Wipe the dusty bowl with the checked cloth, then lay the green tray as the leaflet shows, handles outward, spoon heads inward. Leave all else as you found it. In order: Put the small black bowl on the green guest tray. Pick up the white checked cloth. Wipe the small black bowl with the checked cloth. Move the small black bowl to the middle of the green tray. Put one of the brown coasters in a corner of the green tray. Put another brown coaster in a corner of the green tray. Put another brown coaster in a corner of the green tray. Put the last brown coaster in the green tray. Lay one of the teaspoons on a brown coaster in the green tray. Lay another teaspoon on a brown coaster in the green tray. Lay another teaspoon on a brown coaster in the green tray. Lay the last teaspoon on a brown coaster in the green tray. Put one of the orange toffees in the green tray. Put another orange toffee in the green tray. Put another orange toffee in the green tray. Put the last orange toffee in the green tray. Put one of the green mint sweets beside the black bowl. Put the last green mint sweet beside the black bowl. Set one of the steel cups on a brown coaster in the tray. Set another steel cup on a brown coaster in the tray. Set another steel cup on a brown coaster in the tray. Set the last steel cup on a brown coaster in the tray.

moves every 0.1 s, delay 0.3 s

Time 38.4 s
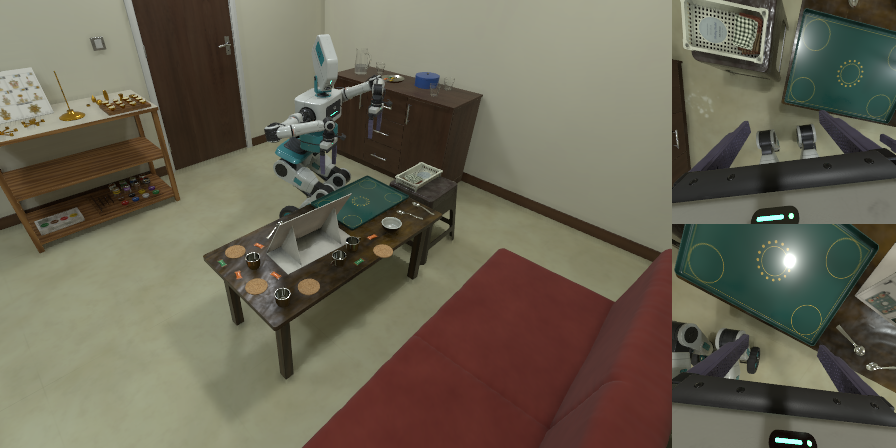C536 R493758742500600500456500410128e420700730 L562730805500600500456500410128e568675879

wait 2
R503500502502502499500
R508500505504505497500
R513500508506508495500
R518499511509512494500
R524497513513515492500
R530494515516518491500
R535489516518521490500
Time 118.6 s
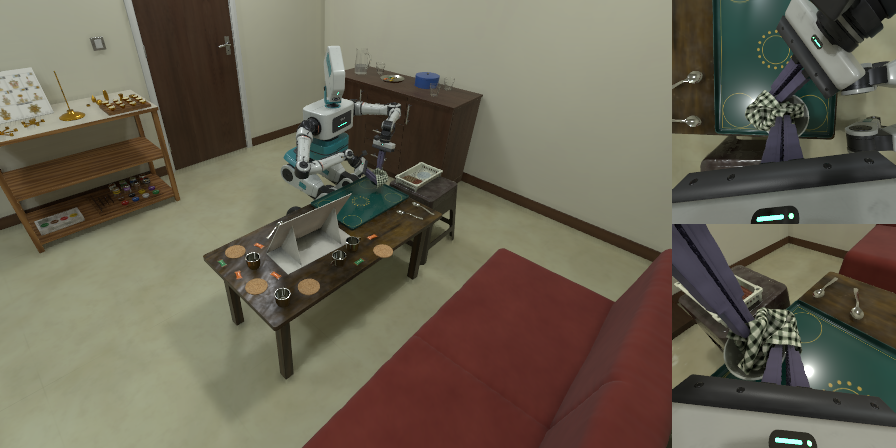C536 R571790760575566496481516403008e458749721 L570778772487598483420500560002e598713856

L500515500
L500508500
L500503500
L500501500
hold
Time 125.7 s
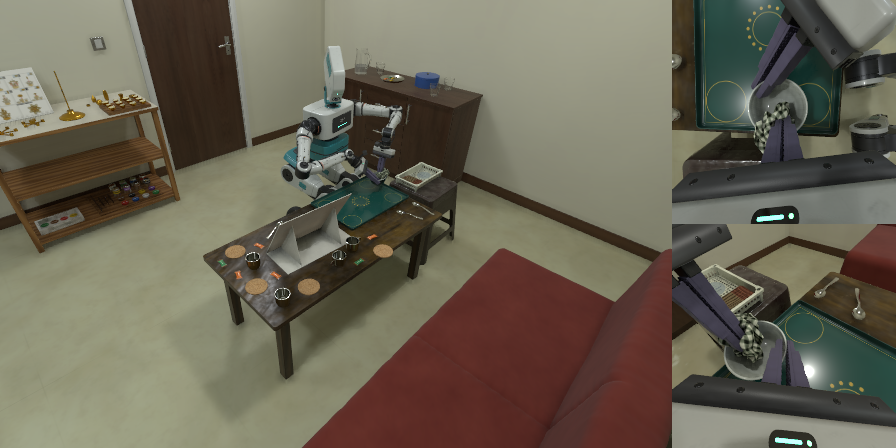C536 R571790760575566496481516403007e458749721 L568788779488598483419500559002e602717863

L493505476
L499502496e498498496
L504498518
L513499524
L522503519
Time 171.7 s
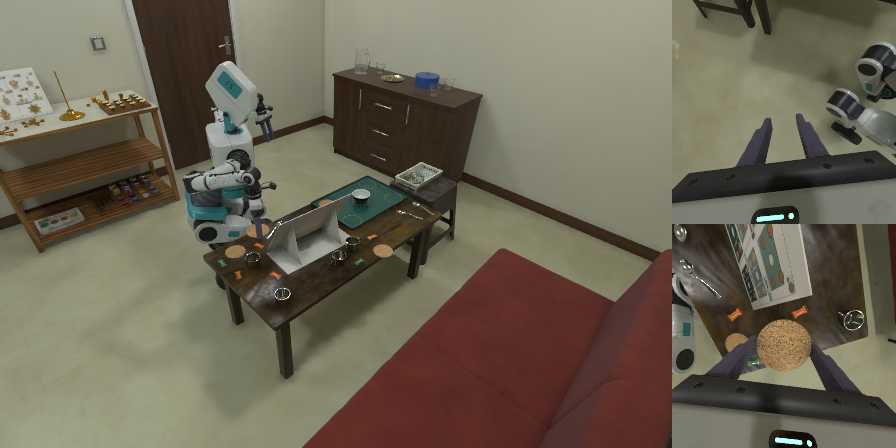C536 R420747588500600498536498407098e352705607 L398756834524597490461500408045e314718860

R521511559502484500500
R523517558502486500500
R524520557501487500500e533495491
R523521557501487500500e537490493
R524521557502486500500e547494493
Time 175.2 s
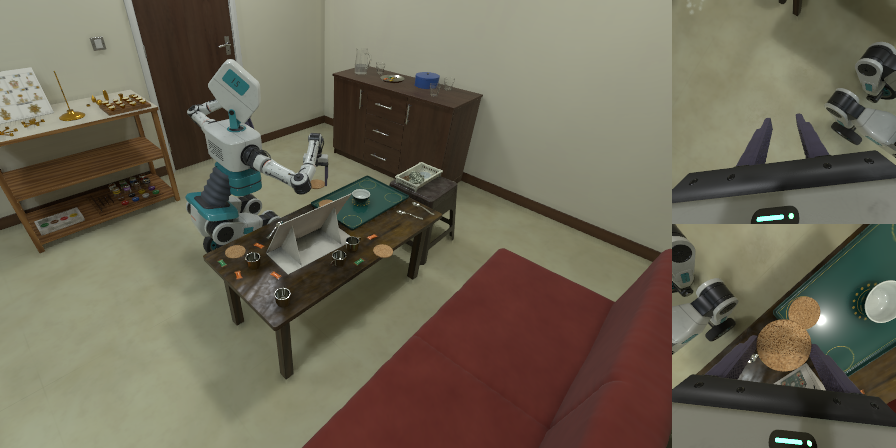C536 R482766715500600500600500491098e466724644 L372756851526597498492500400045e283719849

B560501506
B564501507
B566500507
B567500507
B566501507
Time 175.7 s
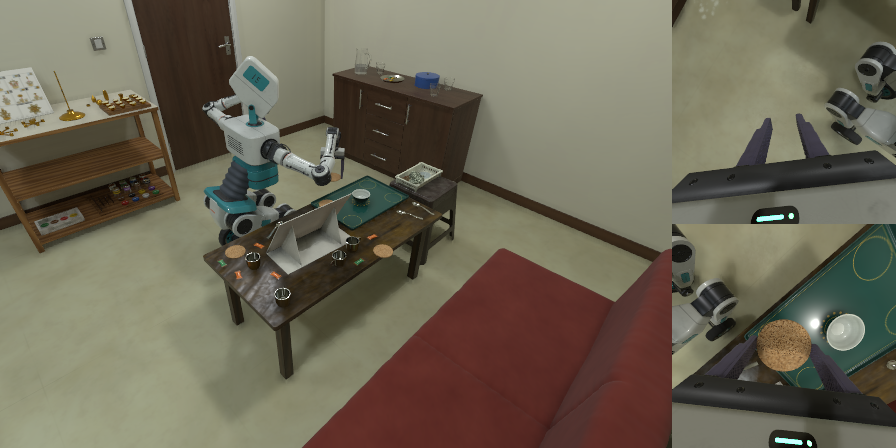C536 R507766740500600500600500494098e492724667 L394756873526597498494500400045e304719868

B564501507
B560500506
B555500505
B549500505
B543500505
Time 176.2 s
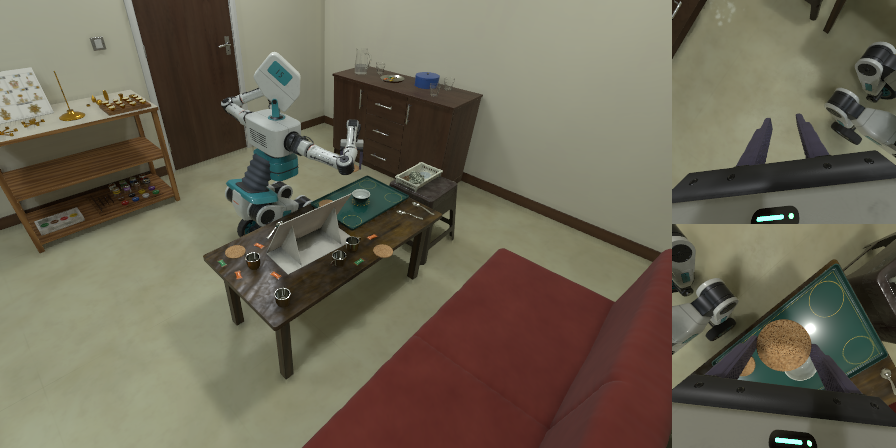C536 R534766767500600500600500496098e521724695 L417757897526597499497500400045e328719890

B535500504
B525500502
B516500501
hold
hold
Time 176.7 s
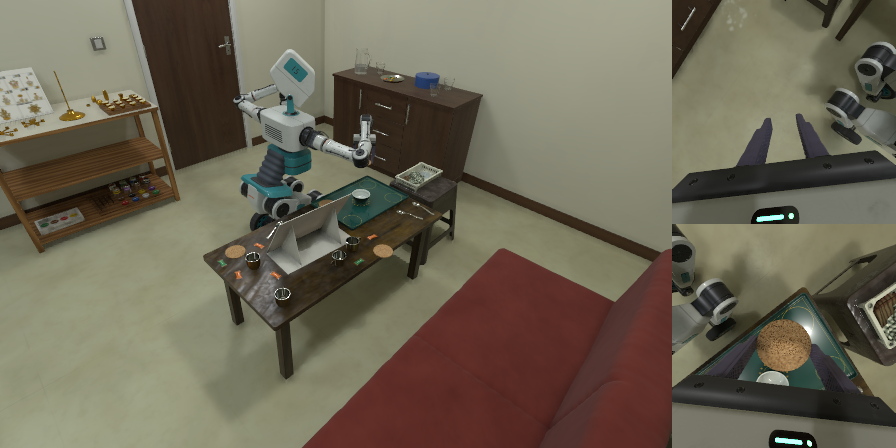C536 R548766782500600500600500498098e538724711 L430757911526597499498500400045e342719904

hold
hold
hold
R504518501
R508536501
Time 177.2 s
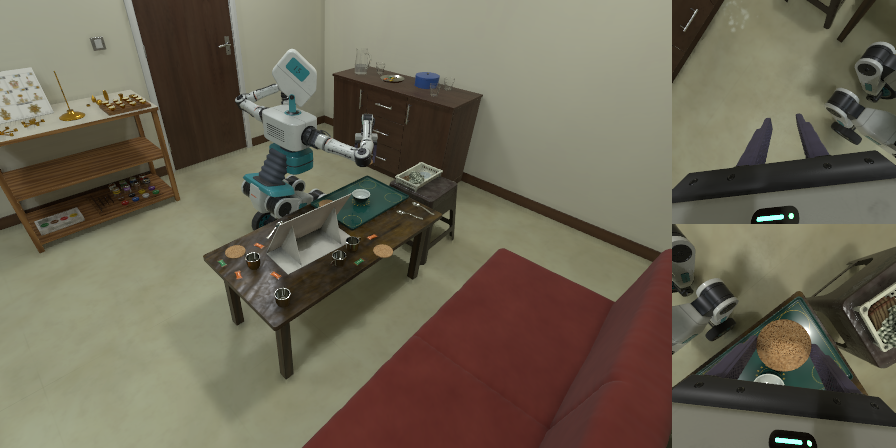C536 R549766782500600500600500498098e539724712 L430756911526597499498500400045e343719905

R510542501
R510541502
R510541502
R510541502
R508539501
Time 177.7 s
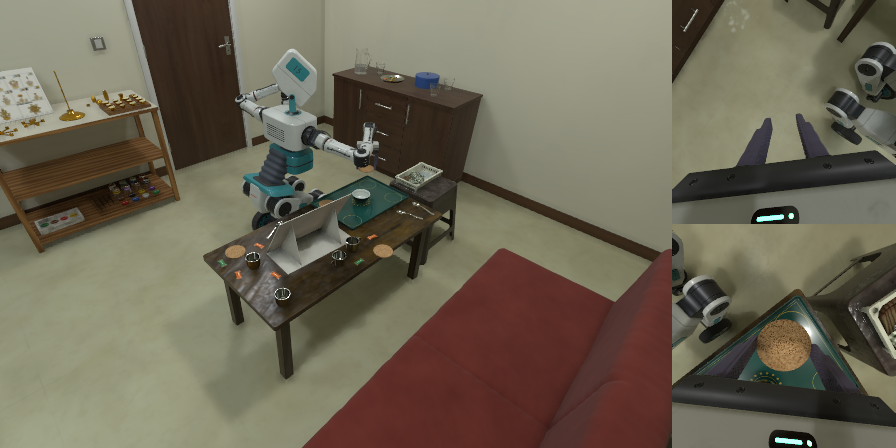C536 R553783783500600499600500498098e538724710 L430756911526597499498500400045e343719905

R505536501
R503529500
R501522500
R500512500
R500504500500500500510
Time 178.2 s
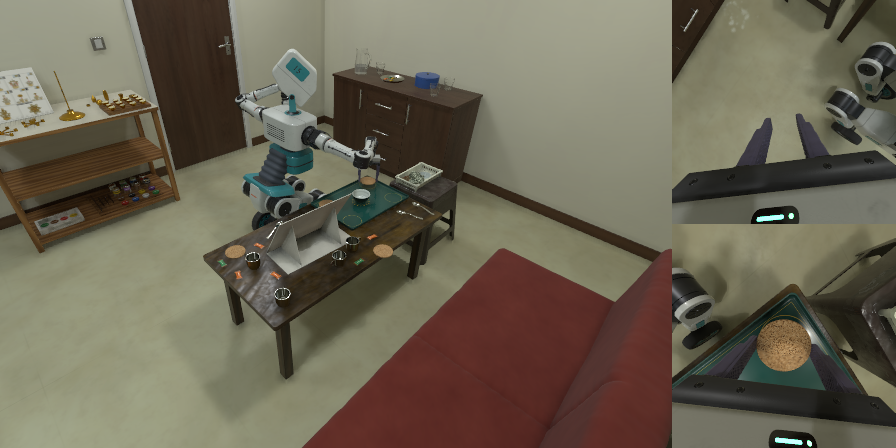C536 R557805783500600500600500498098e538728711 L430756911526597499498500400045e343719905

R500500500500500500509
hold
hold
hold
hold
hold
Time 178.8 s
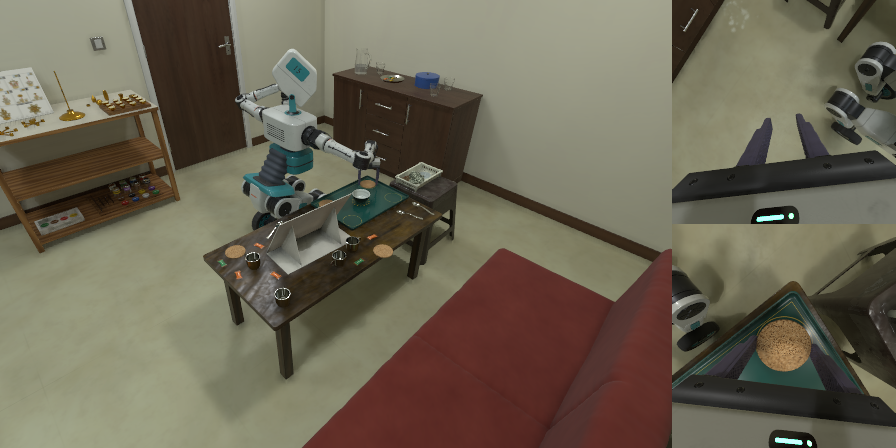C536 R557807783500600500600500498104e538729711 L430756911526597499498500400045e343719905

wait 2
R500483500
R502467498500502500500
R506466491501508500500
R511474482503516500517
R518484471505527499500
R523493462506535499500
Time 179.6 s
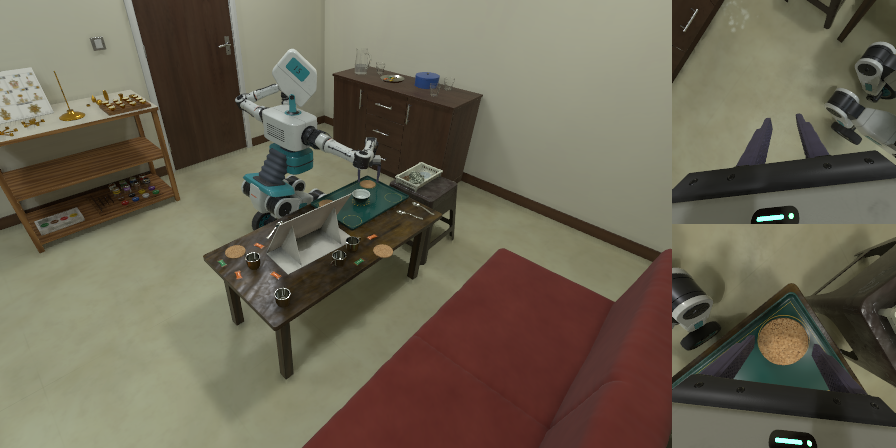C536 R558796782501600501600500492107e537725709 L430757911526597499498500400045e343719905

R526498456506538498500e468460478
R529499452505539497500
R529500447505538496500
R527500442504538495500
R525500440503537494500
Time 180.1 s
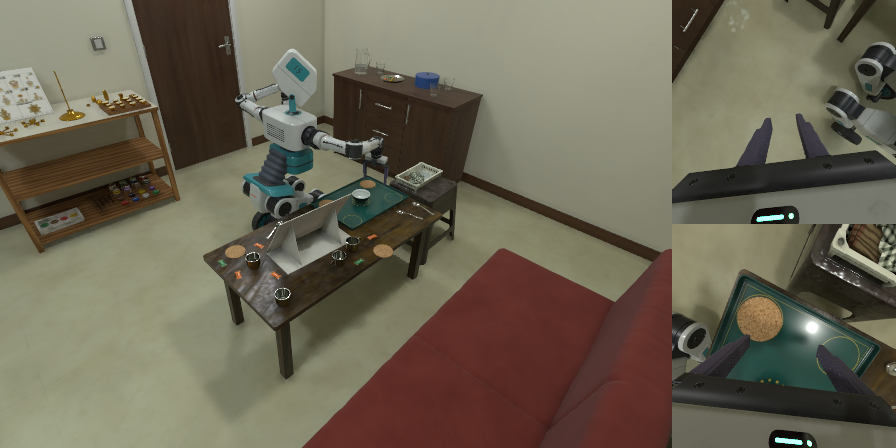C536 R570792760507599509575500434124e521703697 L430756911526597499498500400045e343718905

R524500438502536494500
R521499436501535494500
R517499434500533494500
R513500433499532494500
R510500432499532495500
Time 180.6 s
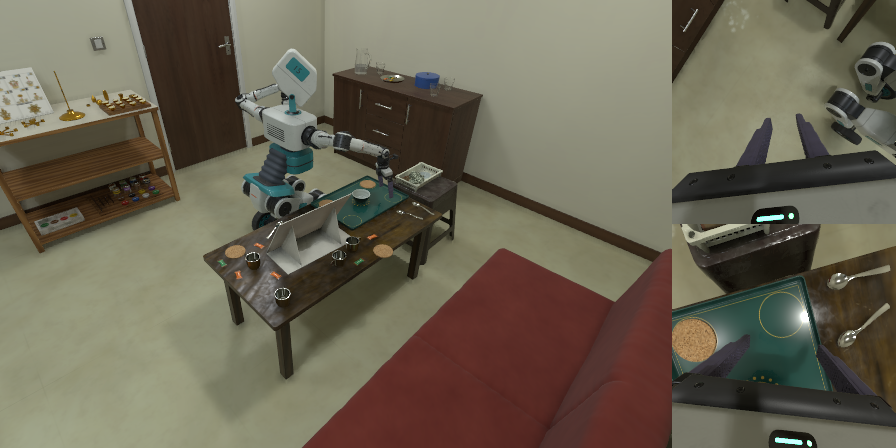C536 R583792726523597504513501401124e508692694 L430756911526597499498500400045e343718905

R506499432498531495500
R502499432497531495500
R499499432497530496500
R495500432497529496500
R490500432496529496500
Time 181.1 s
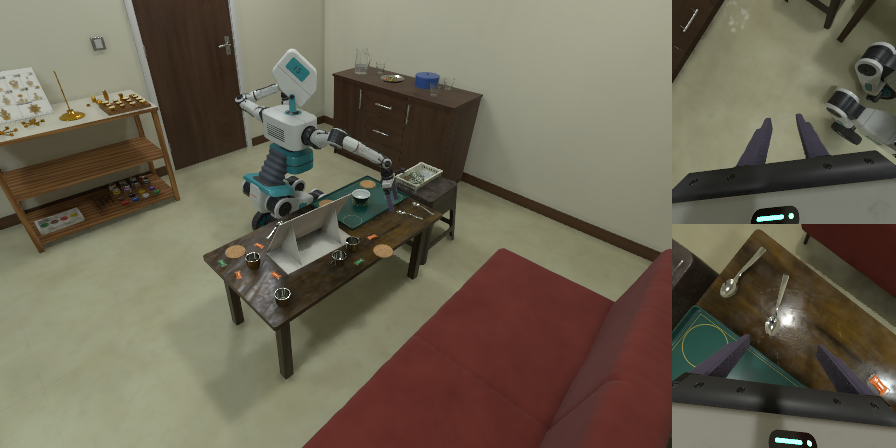C536 R587792692529595487459501409124e504688694 L430756911526597499498500400045e343718905

R487499432495529497500
R483500434495529497500
R479500435495529498500
R475499437495528498500
R473499442495527499500
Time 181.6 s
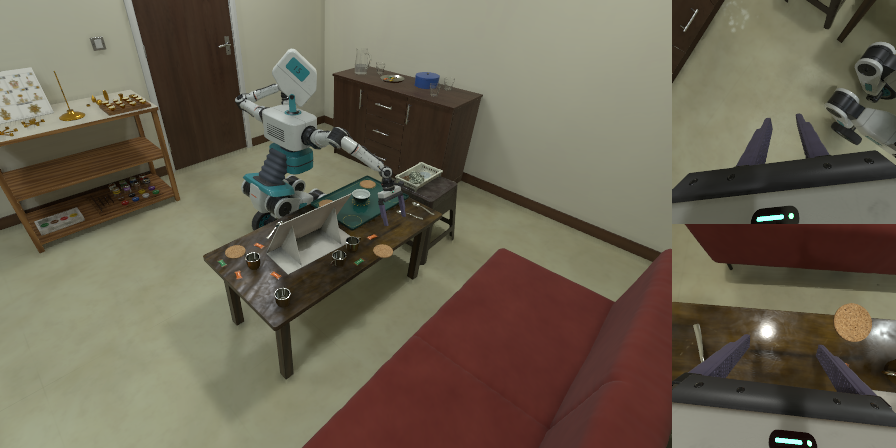C536 R582791655522591466416500445124e506690694 L430756911526597499498500400045e343718905

R475499452496524499500
R479500462496519500500
R485500474497512500500
R492500486498507500500
R496499493
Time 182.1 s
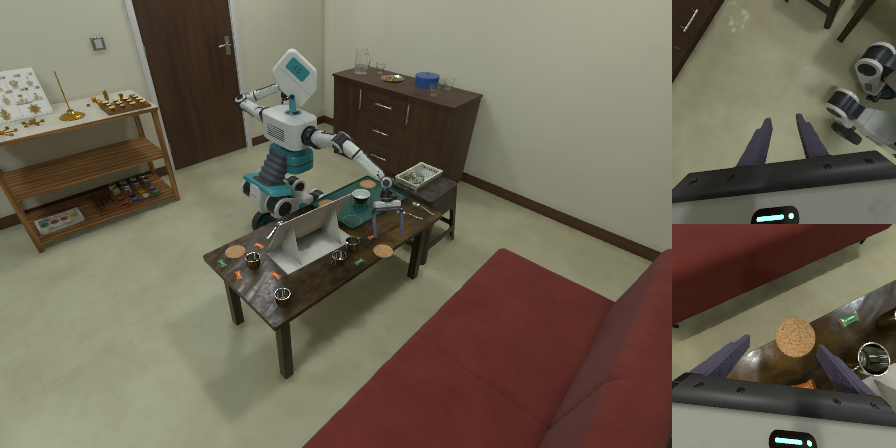C536 R568791624504588452400501493124e511697693 L430756911526597499498500400045e343718905

hold
hold
hold
hold
hold
